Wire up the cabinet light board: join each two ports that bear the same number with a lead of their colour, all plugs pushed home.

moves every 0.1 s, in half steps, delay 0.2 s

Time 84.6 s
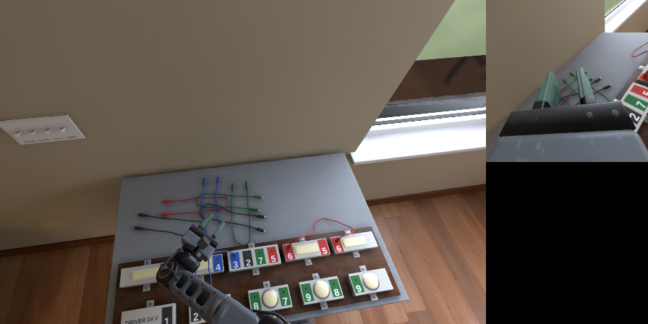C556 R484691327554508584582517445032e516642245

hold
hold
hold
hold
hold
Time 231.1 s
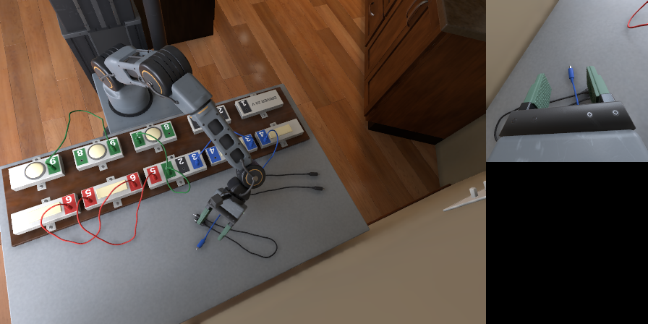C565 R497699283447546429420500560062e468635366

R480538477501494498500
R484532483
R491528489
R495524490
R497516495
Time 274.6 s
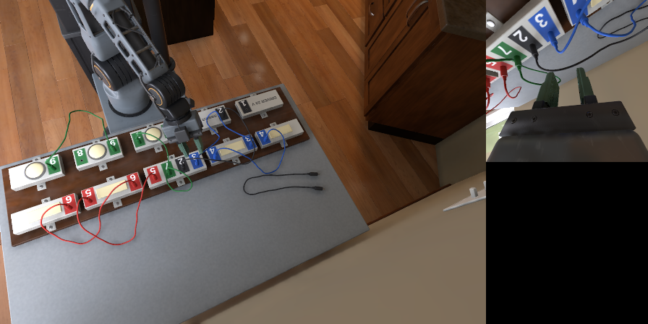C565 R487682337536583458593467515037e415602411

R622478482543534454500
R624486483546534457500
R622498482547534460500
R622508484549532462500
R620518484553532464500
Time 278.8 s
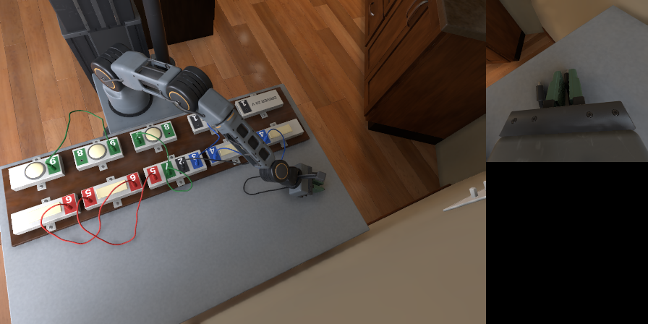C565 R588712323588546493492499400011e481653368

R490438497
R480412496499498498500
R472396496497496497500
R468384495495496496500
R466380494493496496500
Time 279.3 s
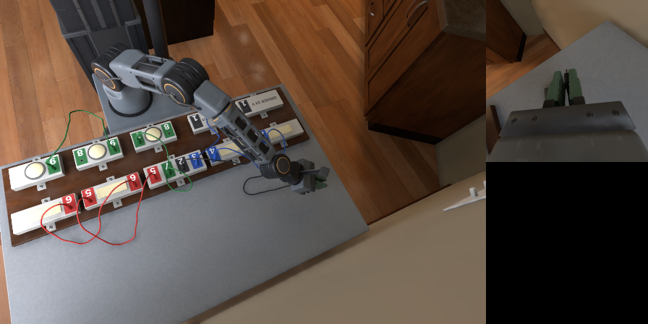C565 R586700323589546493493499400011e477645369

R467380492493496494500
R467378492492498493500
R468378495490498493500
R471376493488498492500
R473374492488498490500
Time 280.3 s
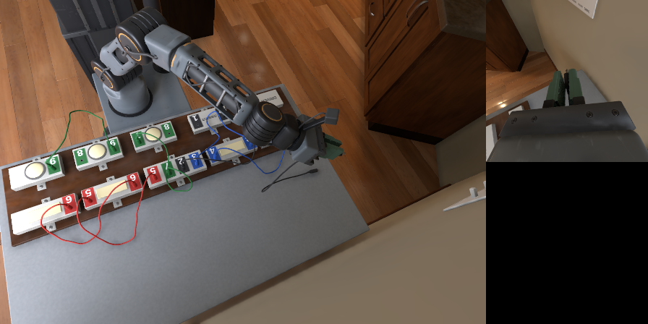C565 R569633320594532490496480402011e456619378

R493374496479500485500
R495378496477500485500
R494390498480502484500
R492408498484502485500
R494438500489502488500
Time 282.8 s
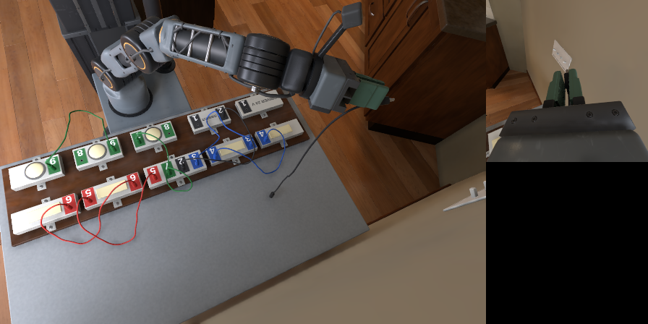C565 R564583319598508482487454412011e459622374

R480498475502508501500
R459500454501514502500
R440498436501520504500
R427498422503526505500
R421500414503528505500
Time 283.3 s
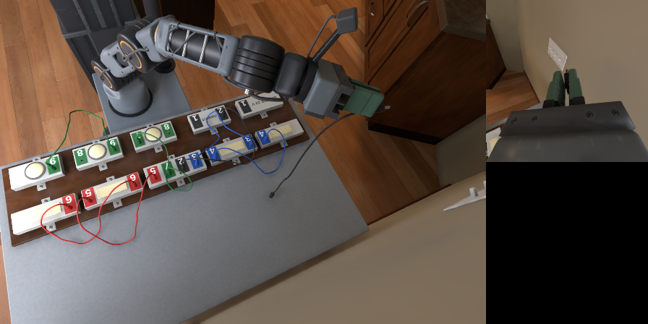C565 R560583313597509476483455413011e457621374

R418498411499528502500
R418498411499528502500
R418498413499530502500
R418500413498530501500
R422502418498526499500
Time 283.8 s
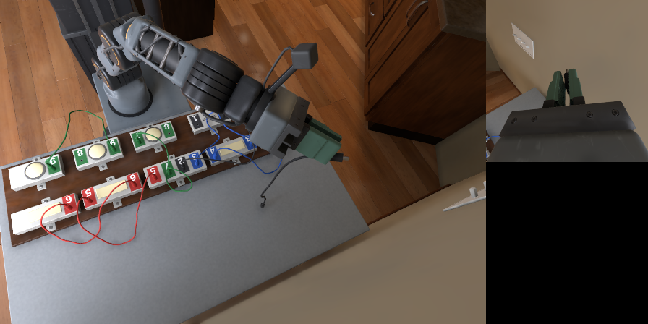C565 R539583290588512453463455419011e449618371

R431510429499522502500
R453532461507516511500
R478558496518508518500
R503578539527498523500
R519594570533490529500
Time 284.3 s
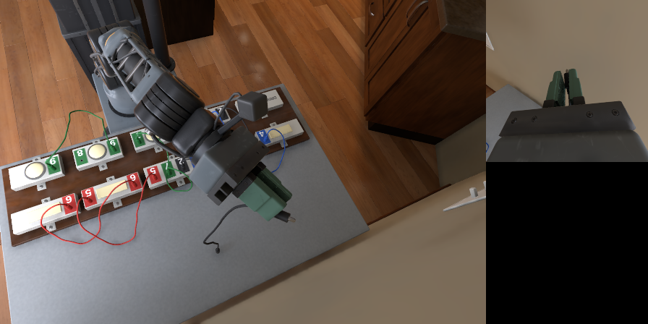C565 R520586271575516435448454428011e444618367

R524592593533486531500
R527584604531484530500
R526574610529484529500
R524570614526482531500
R526568614522482532500
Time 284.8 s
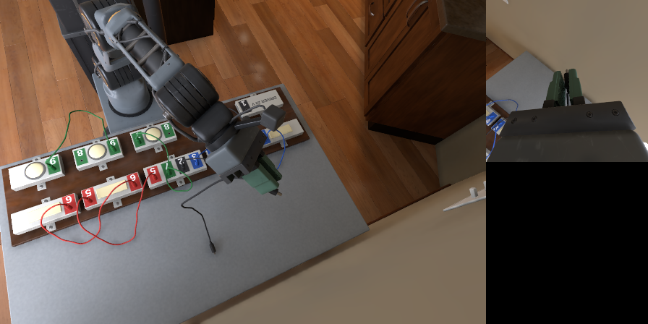C565 R524609290571550450464464414011e440611379

R526566614520482531500
R524566616519482533500
R523566613519482533500
R524566614517482534500
R523564613512480535500
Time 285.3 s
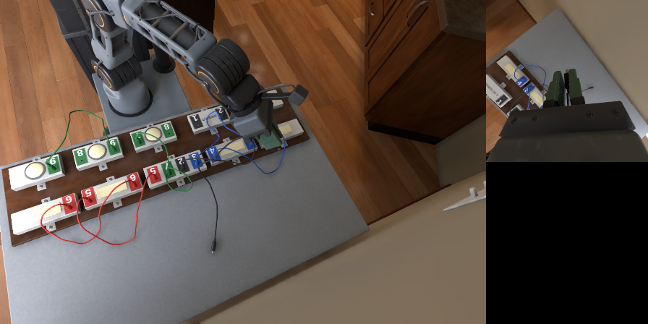C565 R530629321558577473488476404011e440608389

R519566612510480536500
R513568610509482538500
R505572608509482540500
R496574605506484542500
R486576604501484544500
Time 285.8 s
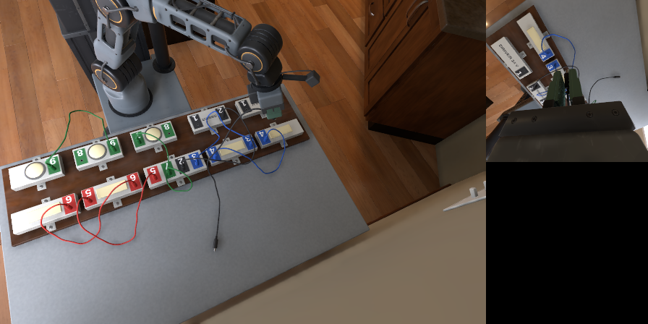C565 R536647352530595491511487401011e446608394

R482578601498482548500
R482580597496482549500
R482582589492484548500
R483588578491486545500
R485588564489488543500
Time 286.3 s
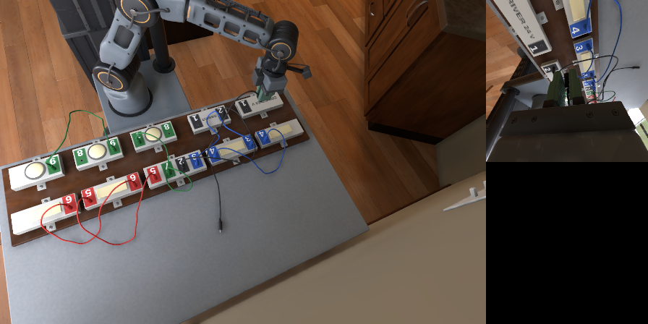C565 R532669380489599493530497405011e456612400

R489580545490492533500
R492566527492494521500
R494544513
R498524506499500502500
R498510499
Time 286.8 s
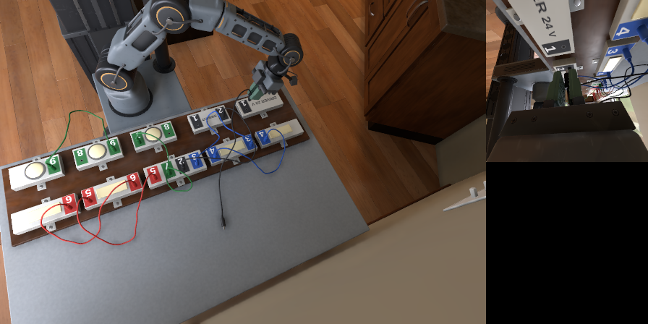C565 R529691396457588481540500408011e470621407

hold
hold
hold
R501516498498500506500
R501532496497500510500
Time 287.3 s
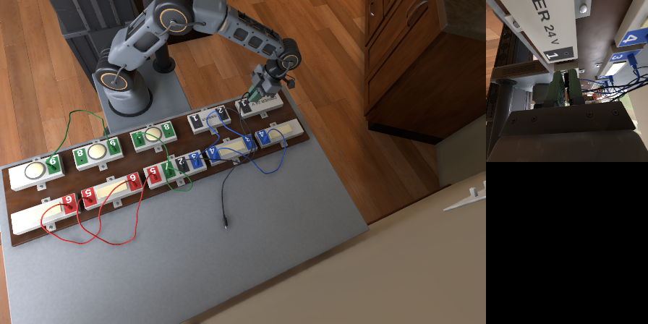C565 R529694396457588481540500408011e471622407

R501536496
R501528498
R500520500
R500518500
R500516500
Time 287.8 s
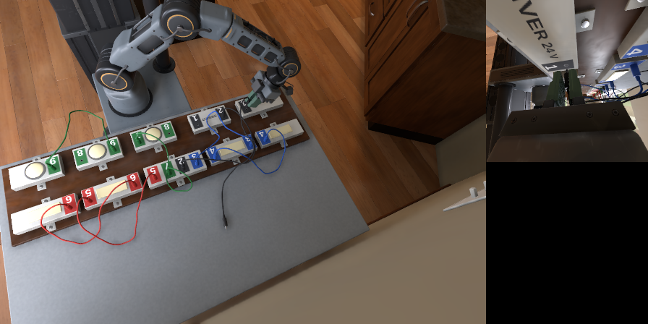C565 R529702396453586480540500408011e475626407

R500516500
hold
hold
R498508499
hold
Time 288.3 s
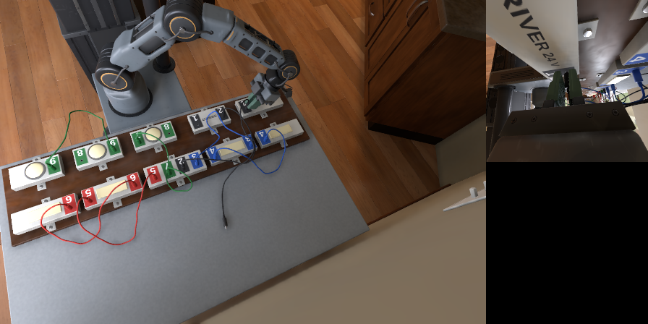C565 R529704396452586480540500408011e476627407

R498508499500498500500
R498512499500488500500
R498514499501478498500
R498516499501472498500
R498518499501476498500
R499516498500496500500
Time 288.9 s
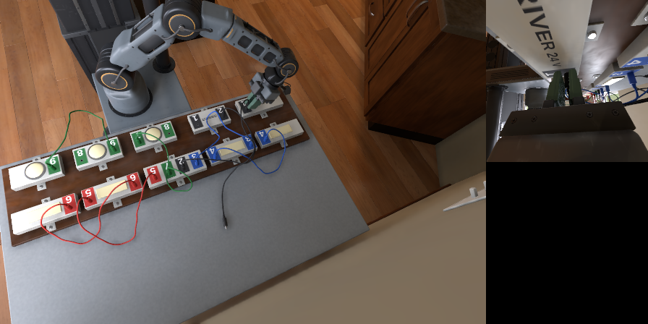C565 R529705396455586474550500413011e475626408

R499516498502516501500
R501516496502526499500
R501518496501526498500
R501518498501516498500
hold
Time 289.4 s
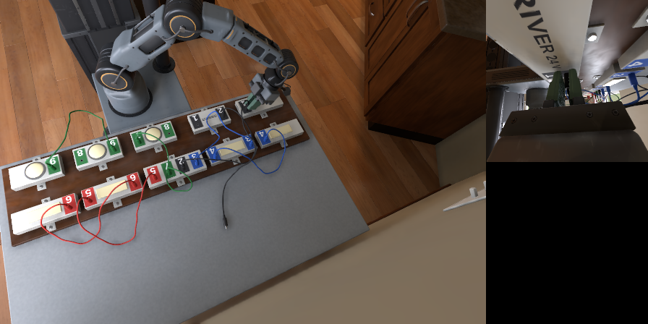C565 R529705396453585477545500410011e476627408

hold
R501510498501502496510
R501502498
R501500498
hold
R502492501
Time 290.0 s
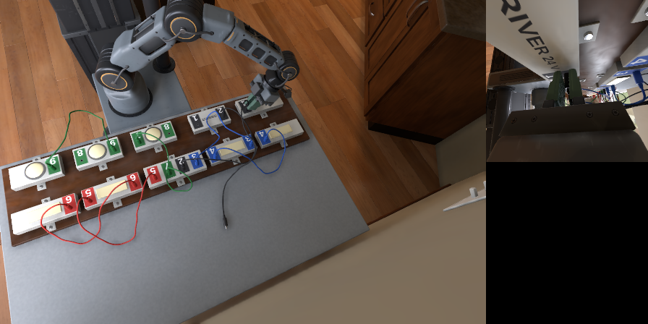C565 R529705396452585479540500408012e476627407

R503484503
R507472504
R510462503502498501500
R511452497502488501500
R507446490502476499540
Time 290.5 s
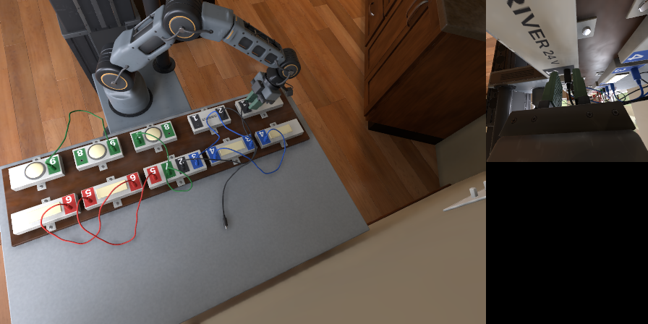C565 R530702396453586479540500408021e475626407

R502444478504460499540
R496446463504444499540
R492450452503436503540
R487452444502432509540
R487458438500432515500
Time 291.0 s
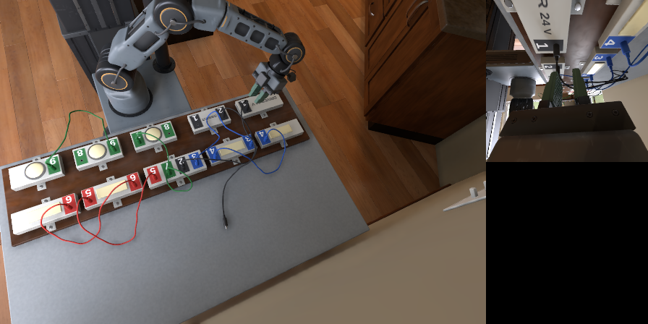C565 R531688392461587469565502424022e469621407

R487464433499432518500
R485470431497432524500
R484474428494434527500
R482478428495436532500
R481482430494440536500
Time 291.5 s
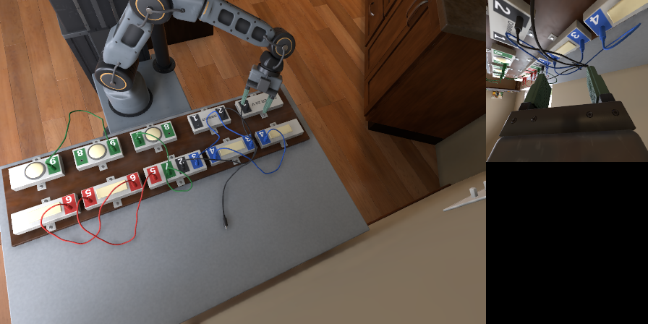C565 R527677374476582448597515479062e458613405

R481488430492442539500
R481492430493444544500
R481496430493446546500
R482500434494448548500
R483504437495452551500
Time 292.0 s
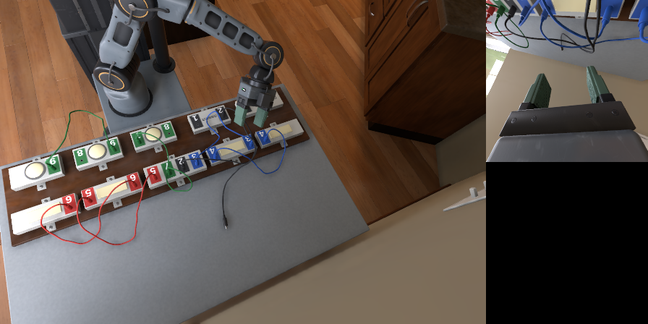C565 R522672354483571432582548530062e452610402

R483508437495454553500
R483514439494454555500
R482514440496456555500
R484518443498458556500
R484522443499458558500
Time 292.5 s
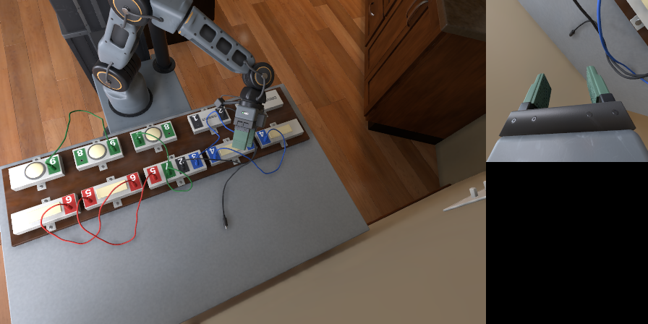C565 R517674336485559421529579554062e451610398

R485524445499460558500
R484524447500460556500
R485528452501462559500
R487530454503462559500
R488534455503462559500
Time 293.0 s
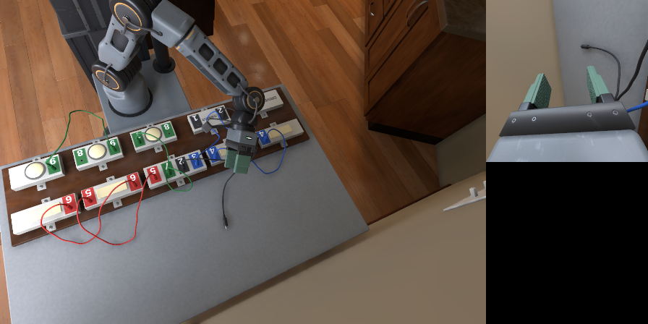C565 R513680321487551415463577552062e453612393

R488536457503462559500
R489540461505462560500
R491542466506462558500
R492542472505466554500
R494538479503470547500
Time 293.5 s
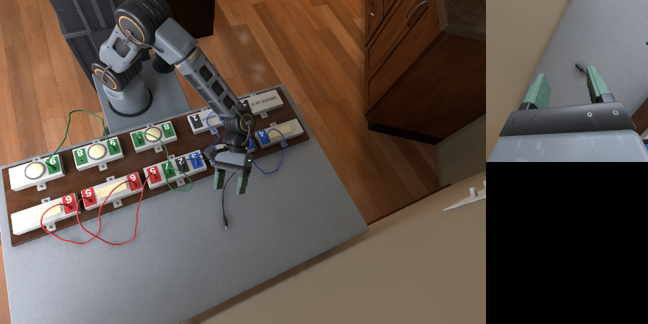C565 R510690309490547412413538530062e456615386

R496526486502478534500
R496516493503486520500
R499506496502494509500
hold
R500500500500500500500
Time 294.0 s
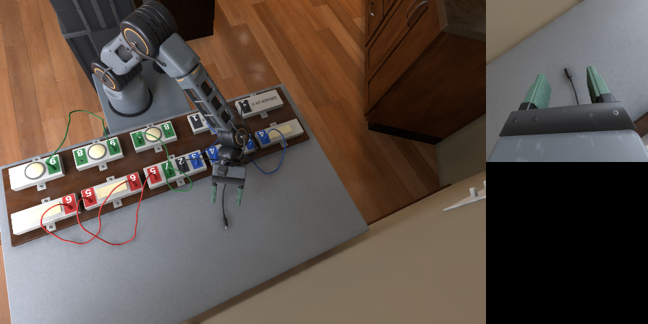C565 R508698303494547412400501508062e459619382

hold
R500498500501500498460
R500492494499496498500
R500486487495494496500
R501496477495490496500
R501512469497486497500
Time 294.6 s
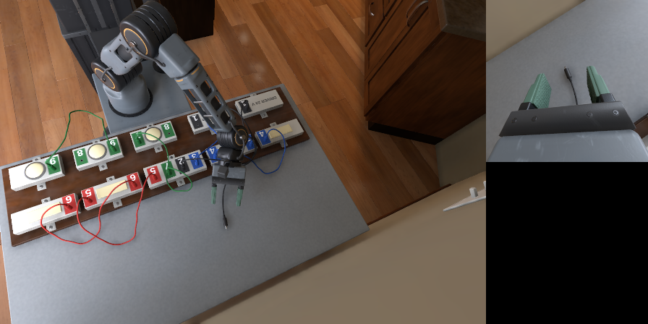C565 R508698303495547412400500506059e458618381

R498536470500482500500
R500552479503482503500
R500552485505486504500
R502540488503492503500
R501530490501496502500
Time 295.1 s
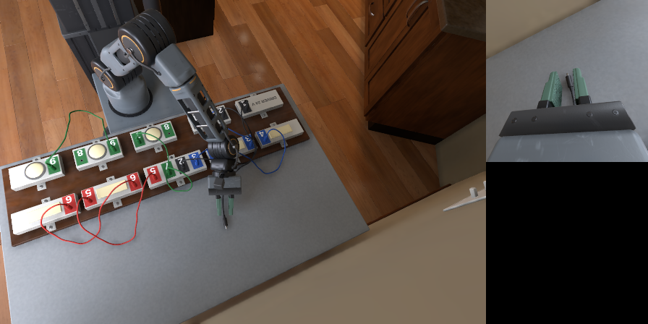C565 R508704296508545411400501492022e459621376

R502526492
R502518494
R499510496
hold
hold
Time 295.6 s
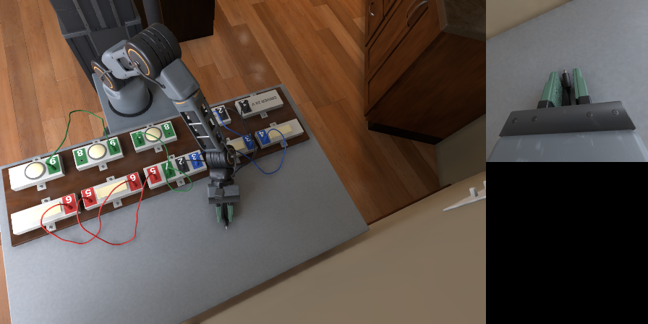C565 R509712293510547412401500488022e461625372

R500502500500500500477
hold
hold
hold
hold
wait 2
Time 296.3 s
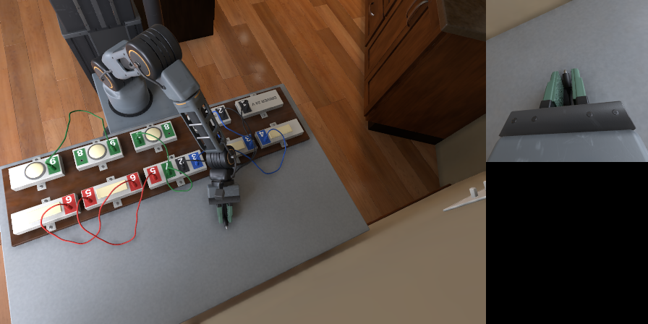C565 R509712293511547412401500488013e462625372

hold
hold
R498496499
R498488499
R501468502501502498500
R504450507501504496500
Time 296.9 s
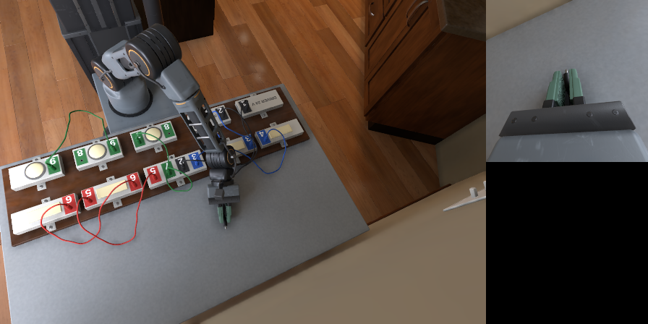C565 R509712293510547412401500488012e461625372

R506432523504512495500
R509418540507518492500
R512412564514522488500
R513414581522522483500
R511422595530520482500
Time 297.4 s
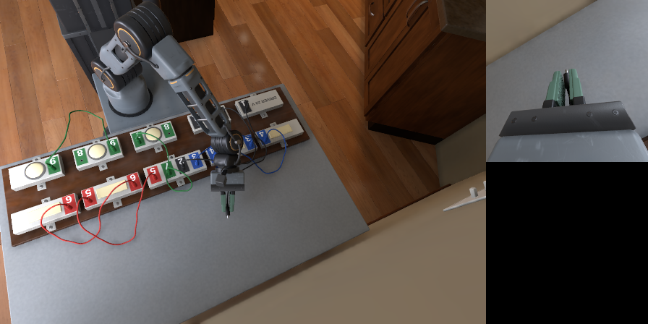C565 R510695300504550414400506499012e456618380

R506432606537518482500
R497444614545514482500
R487454619551510482500
R470468621557506484500
R454482620563504485500
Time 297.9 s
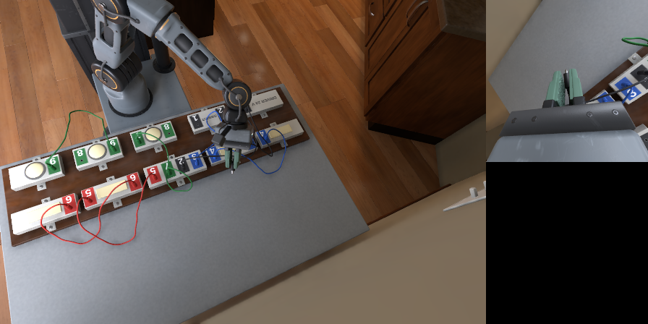C565 R511676328502576435404519519012e443607395

R437500613567506487500
R427514605569510487500
R422528594569514487500
R423540581569518487500
R437550565564522488500
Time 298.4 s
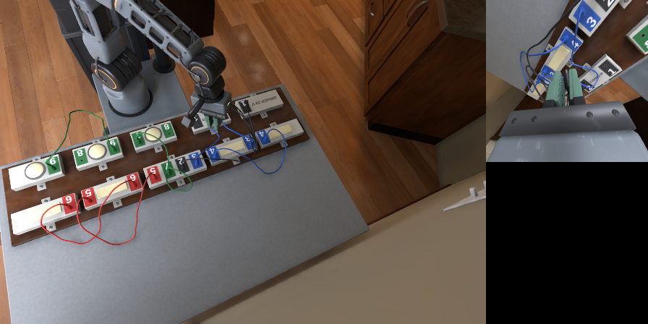C565 R496675359513598488408517537012e422602406

R452556550558524488500
R467556534544520492500
R482550520528514496500
R491538508
R495524503
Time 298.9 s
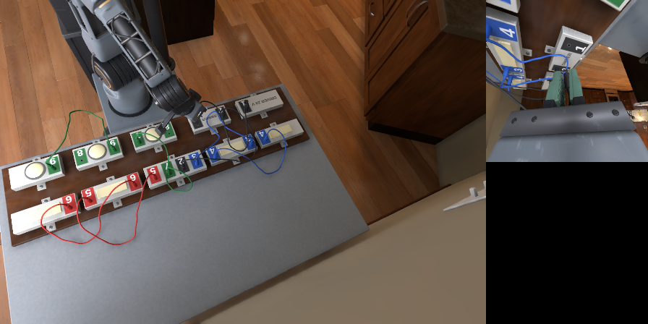C565 R482689373526591533418502558012e417602409

R498512501500500500500
hold
hold
hold
R501516498
R499534498
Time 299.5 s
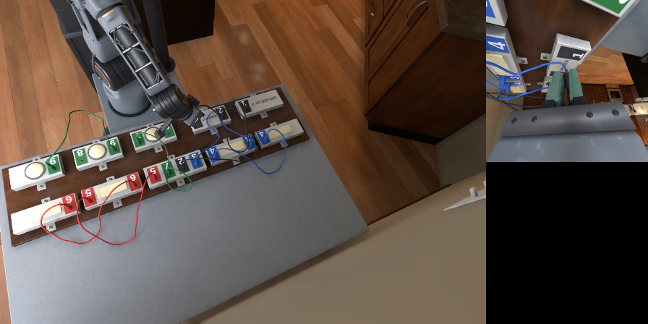C565 R482694374526590536419500559012e420602407

R498536499
R498528499
R498522499
R500518500
R500516500
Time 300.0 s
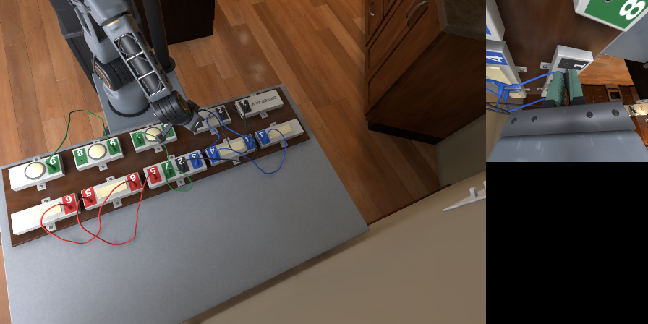C565 R481701374526589536419500559012e423603403

R500516500
hold
hold
hold
R498510499499512502500
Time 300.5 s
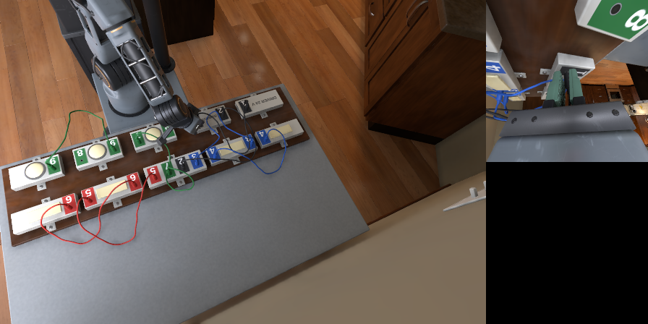C565 R481704374527589536419500559012e425603401

R498512499499524502500
R498514501498528501500
R498514499498524501500
R500512500499504502500
R501514498499484502500
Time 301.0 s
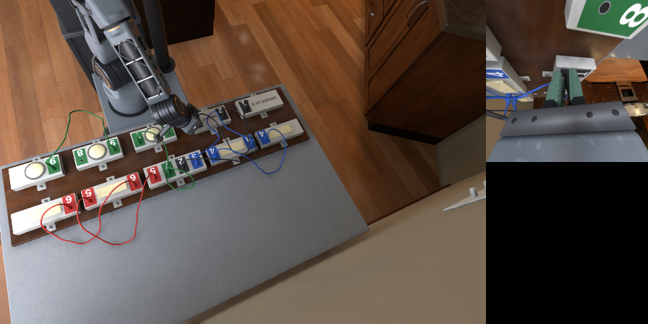C565 R481705374532589533428500570011e424603402

R501514498498476501500
R501516498498474501500
R501516498497482503500
hold
hold
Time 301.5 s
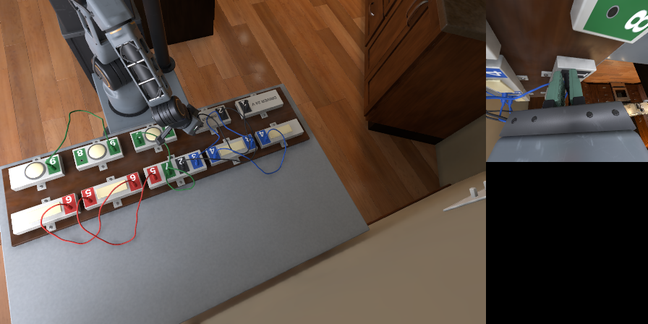C565 R481706374529589536421501561011e426603400

hold
R498508499497500503510
R498502499
R498500499
R498498499
R499492498
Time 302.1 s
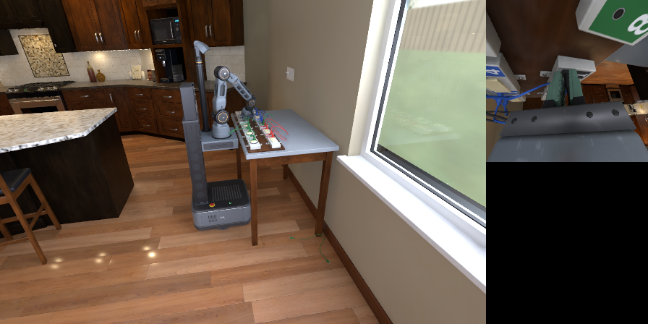C527 R500658775472589536421500438011e460555728

R502486498500500500500
R504474494
R508460490
R516454476500504494500
R523452458498508490523
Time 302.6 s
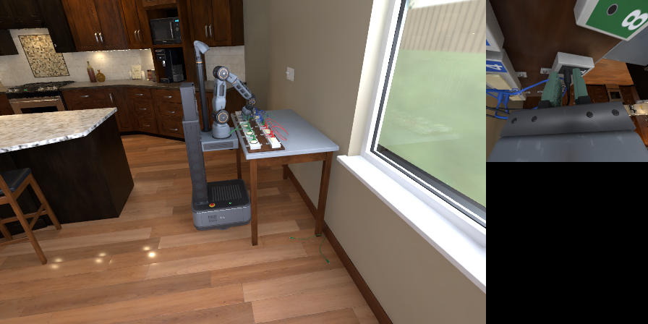C527 R501654774472589535422500438021e458555727

R531456431496514484500
R542464409494520476500
R546470395491524474500
R548474387486528476500
R549478379484528478500
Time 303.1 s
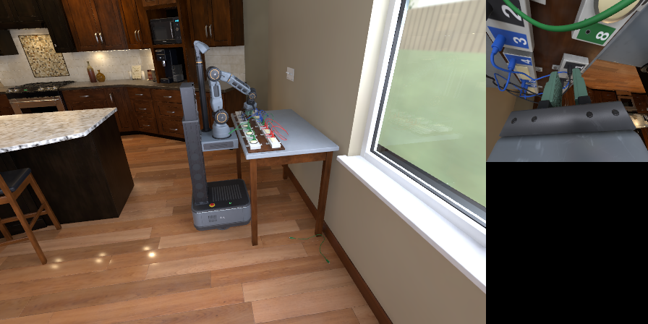C527 R508642759488593536416509447022e444555721

R549480377482526482500
R549480377478524486500
R547482377478522488500
R547482375478518492500
R547484375478516494500
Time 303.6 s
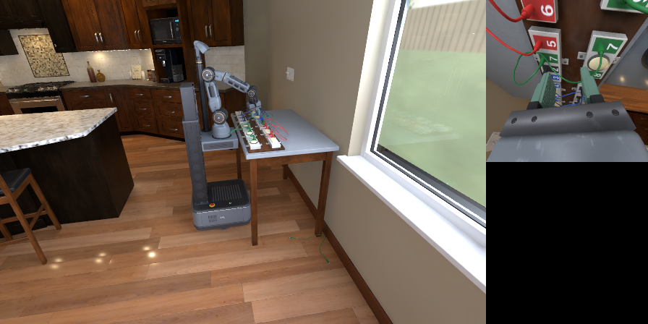C527 R521635727513597522408520466044e437556725

R547486375478514496500
R545486375476512498500
R545486375476510498500
R545488375476506498500
R545490375476504500500
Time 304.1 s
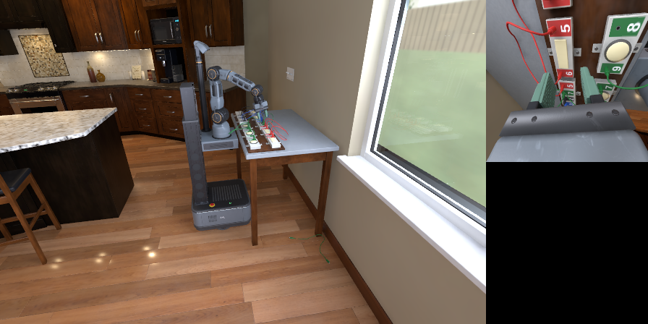C527 R533630693520598500405519476044e450554724

R545490375478504500500
R545492375476502500500
R545492373476500502500
R545494375476498502500
R545494375474498501500
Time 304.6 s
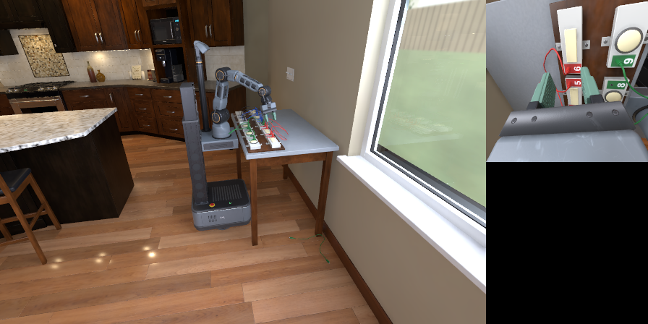C527 R545627658520596479404515477044e467557713

R547496375474498499500
R549498373474496499500
R547500373472496501500
R545502377472496501500
R540506387474496499500
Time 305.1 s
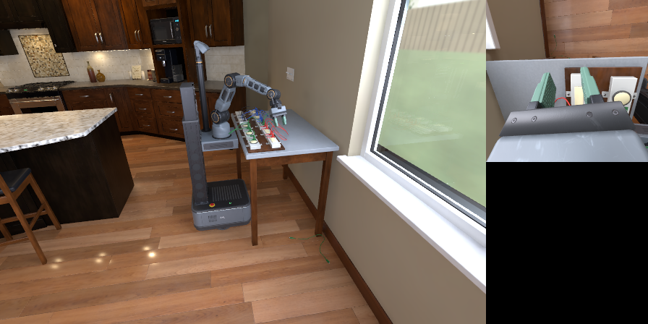C527 R557625624520589458404508472044e483566697

R536508401476496500500
R525508431482498500500
R517508460488498500500
R508504482
R502502494498500500500
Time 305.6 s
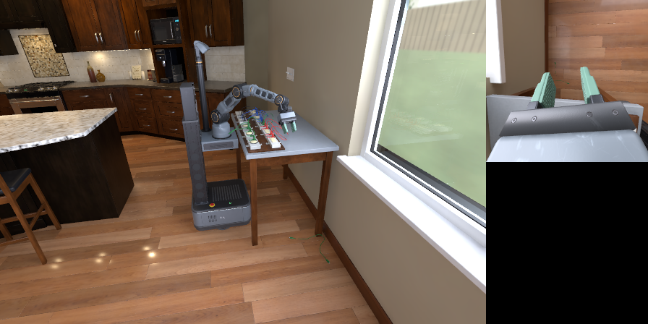C527 R566625596520578441405501469044e494581683

hold
hold
hold
hold
R498498516504502500518
R491496538508504500500
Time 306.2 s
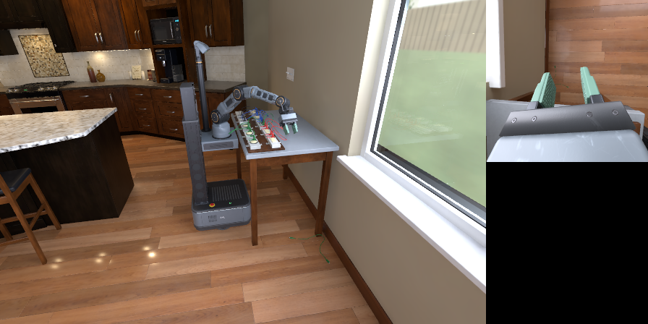C527 R567626594520577439405500469044e495583682

R483490570514506500500
R474486597520508502500
R468484617524510502500
R463484627526512503500
R461484633526512503500
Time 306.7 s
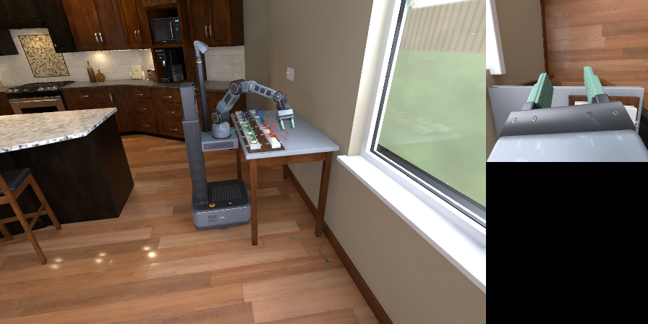C527 R563624611517584448403503474059e491574689

R463484633524510502500
R463484633524510503500
R463482633524508502500
R465482633522506504500
R465482633520504504500
